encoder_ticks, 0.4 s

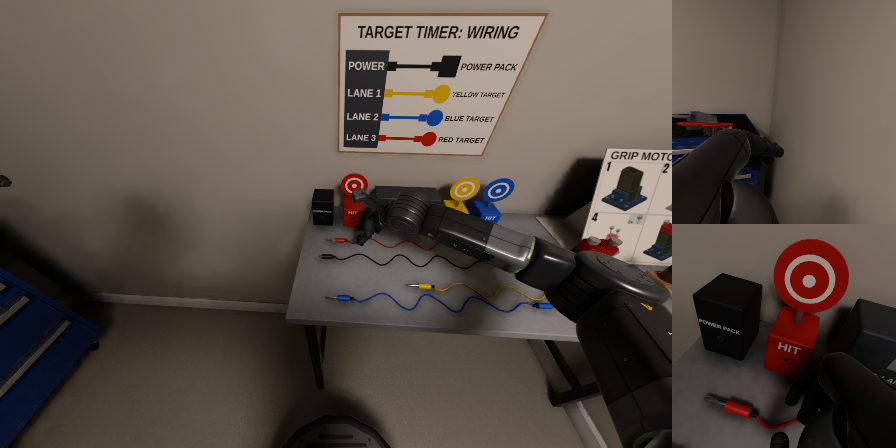R joints 75 35 -76 97 -130 61 -99, 572 -62 41, 0 42 -91, 99 -11 -5, 15, tips 17 26 106, 17 68 107, 6 44 74, -10 40 66, -21 39 60. L joints 66 103 -23 138 49 -96 118, 362 481 377, 78 16 -60, -9 -93 -36, 96, tips 15 12 123, 21 -106 124, 4 -106 125, -13 -107 122, -28 -104 102. Torso joints 256. Base. Head 0 38. Camera 113 1 502, 74 0 -67, 0 -100 0
2907,2452,1179,3155,566,2747,917,15,17,26,106,17,68,107,6,44,74,-10,40,66,-21,39,60,2804,3215,1782,3619,2605,957,3389,96,15,12,123,21,-106,124,4,-106,125,-13,-107,122,-28,-104,102,256,0,0,2048,2048,2481

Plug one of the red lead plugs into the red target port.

2885,2342,1159,3069,475,2767,1015,16,17,26,106,17,68,107,6,44,74,-10,41,66,-21,39,59,2804,3215,1782,3619,2605,956,3389,96,15,12,123,21,-106,124,4,-106,125,-13,-107,122,-28,-104,102,256,0,0,2048,2048,2481
